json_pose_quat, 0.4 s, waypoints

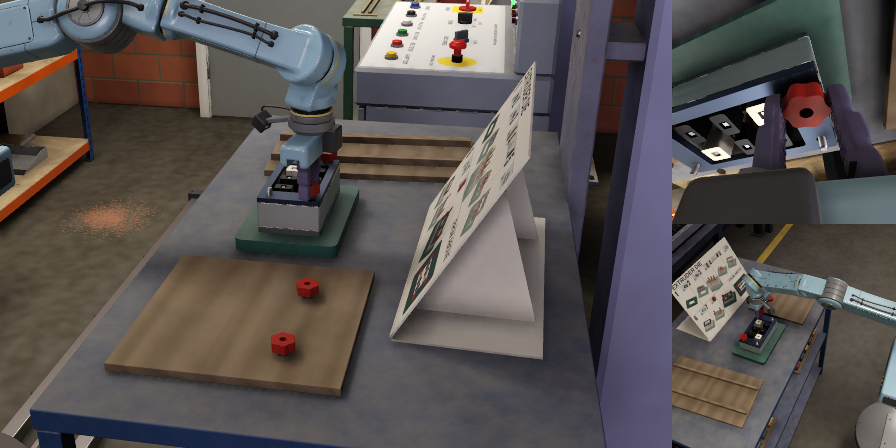R 773 55 98, 0 0 -100, -15 -99 0, 29. Base. Camera 1025 -1158 615, -16 89 -43, 98 18 0
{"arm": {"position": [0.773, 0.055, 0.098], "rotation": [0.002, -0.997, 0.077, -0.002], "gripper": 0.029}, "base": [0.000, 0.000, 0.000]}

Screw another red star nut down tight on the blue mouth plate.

{"arm": {"position": [0.783, 0.048, 0.098], "rotation": [0.002, -0.876, 0.482, -0.001], "gripper": 0.000}}
